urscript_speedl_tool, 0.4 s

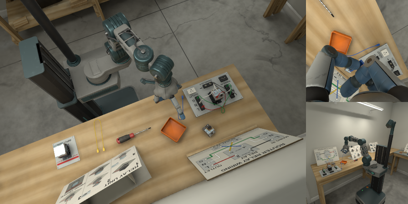R 5 903 390, 8 100 -2, 85 -5 52, 0, tips 0 -5 137, -23 0 98, 0 12 131, -126 0 136. Base. Camera 1996, -7 92 38, 100 7 0

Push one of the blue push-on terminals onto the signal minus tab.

speedl(in_tool([0.007, -0.002, -0.073, -0.01, 0.01, 0.08]), a=5)
rq_move(255)
set_thumb([0.000, 0.000, 0.000])
set_index([0.000, 0.000, 0.000])
set_middle([0.000, 0.000, 0.000])
set_ring([0.000, 0.000, 0.000])
set_base([0.000, 0.000, 0.000])
